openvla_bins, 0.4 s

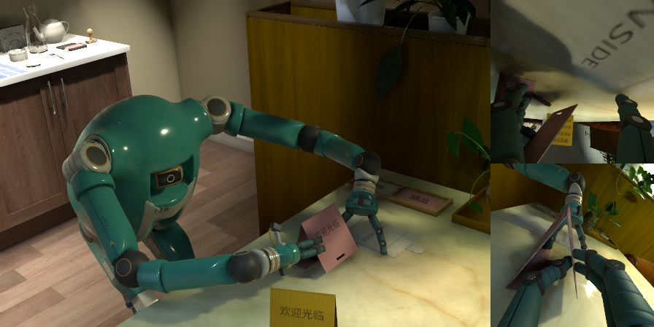R 180 209 1582, 78 -14 61, 57 -25 -78, 0, tips 0 -6 145, 12 8 146, -12 9 147. L 299 222 1680, -19 94 -27, 95 11 -30, 126, tips 0 75 146, 12 -74 146, -12 -74 147. Base. Camera 1687, -7 -91 -41

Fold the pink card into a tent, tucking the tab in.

125 131 131 146 119 145 0 128 128 128 128 128 128 128 128 128 128 128 128 128 128 128 238 128 128 128 128 128 128 128 128 128 128 128 128
